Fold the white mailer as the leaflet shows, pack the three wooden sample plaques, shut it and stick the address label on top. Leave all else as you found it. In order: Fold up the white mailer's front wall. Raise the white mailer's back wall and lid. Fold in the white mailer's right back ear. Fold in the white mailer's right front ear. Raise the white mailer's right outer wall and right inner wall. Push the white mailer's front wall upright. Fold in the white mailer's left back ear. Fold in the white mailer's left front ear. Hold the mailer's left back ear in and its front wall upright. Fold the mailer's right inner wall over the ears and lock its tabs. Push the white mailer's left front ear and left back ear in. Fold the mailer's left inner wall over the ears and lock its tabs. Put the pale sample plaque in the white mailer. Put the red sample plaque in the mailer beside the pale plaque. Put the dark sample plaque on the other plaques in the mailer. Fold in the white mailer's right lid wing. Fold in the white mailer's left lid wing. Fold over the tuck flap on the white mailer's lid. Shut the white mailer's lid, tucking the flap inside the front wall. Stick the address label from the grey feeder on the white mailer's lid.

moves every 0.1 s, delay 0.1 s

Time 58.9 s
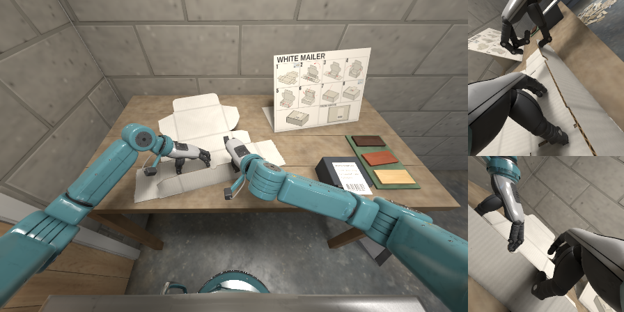C551 R498609337482589542465454582026t516518606i516575607m507544574e586590279 L464625336502600502409502459091t516507624i521401625m504400625e405590268 E500552

R501476495491499496500 Lt494487502
Rt500501500 Lt494486502
Lm500499501
R500501502
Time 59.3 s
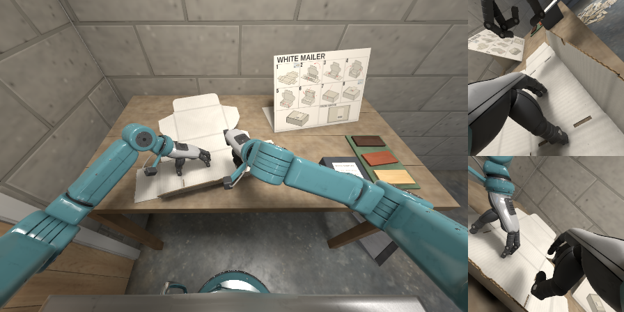C551 R499599334486594532463466586026t516518606i516575607m507544574e584584285 L464625336501600502409502459091t516507624i521401625m504400625e405590268 E500552

Lt493486502
hold
Lt493485502
R500501501
hold
